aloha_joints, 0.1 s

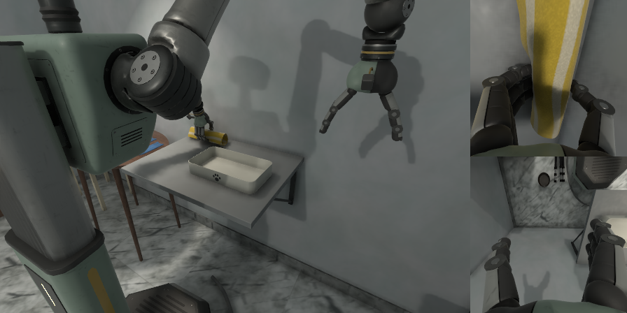R joints 140 3 97 111 59 42 56, 312 -580 1144, 0 0 -100, 0 100 0, 126, tips 0 -75 145, 23 74 147, 0 74 147, -23 74 147. L joints 79 18 -94 51 -60 -12 -65, 752 163 838, 34 -3 -94, 94 -9 34, 56, tips 0 42 145, 23 -32 147, 0 -32 147, -23 -31 147. Torso joints 744. Base. Camera -263 -568 1338, 78 42 -46, 47 -88 -2
[1.387, 0.311, -1.644, 0.882, -1.042, -0.214, -1.140, 0.44, 0.000, 0.042, 0.145, 0.023, -0.032, 0.147, 0.000, -0.032, 0.147, -0.023, -0.031, 0.147, 2.451, 0.048, 1.688, 1.946, 1.023, 0.741, 0.985, 1.00, 0.000, -0.075, 0.145, 0.023, 0.074, 0.147, 0.000, 0.074, 0.147, -0.023, 0.074, 0.147, 0.744, 0.000, 0.000, 0.000]

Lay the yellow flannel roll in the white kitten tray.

[1.436, 0.365, -1.612, 1.001, -1.116, -0.239, -1.081, 0.33, 0.000, 0.009, 0.137, 0.023, -0.015, 0.143, 0.000, -0.015, 0.143, -0.023, -0.014, 0.143, 2.451, 0.048, 1.686, 1.948, 1.023, 0.740, 0.982, 1.00, 0.000, -0.075, 0.145, 0.023, 0.074, 0.147, 0.000, 0.074, 0.147, -0.023, 0.074, 0.147, 0.744, 0.000, 0.000, 0.000]
